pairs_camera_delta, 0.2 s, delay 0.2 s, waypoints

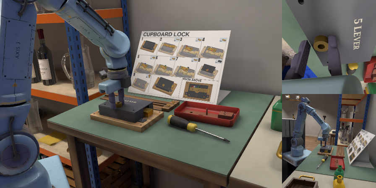R -71 28 891, 7 94 32, 57 -30 76, 34. Base. Camera 375, -7 -94 -32

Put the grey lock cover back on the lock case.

position x=+16 y=-22 z=+2 rotation rx=-0.6 ry=-8.4 rz=-2.8 grip=-17
